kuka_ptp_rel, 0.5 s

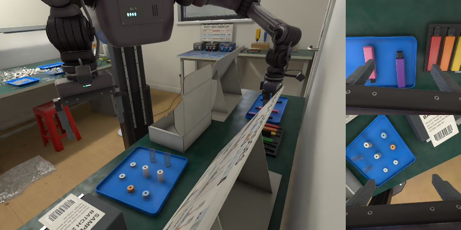R joints -43 131 25 130 -52 7 156, 360 -259 1004, 0 0 -100, 0 -100 0, 110. L joints 38 75 -63 96 -67 -15 -56, 388 414 858, 0 0 -100, 32 -95 0, 110. Torso joints 822. Base. Camera 816 -311 1232, -77 45 -46, 53 84 -6

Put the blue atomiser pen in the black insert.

R: PTP_REL {A1 -0.07, A2 0.05, A3 0.03, A4 -0.10, A5 0.03, A6 0.05, A7 -0.03}
L: PTP_REL {A1 -9.23, A2 12.41, A3 0.98, A4 -2.69, A5 10.21, A6 10.30, A7 40.83}
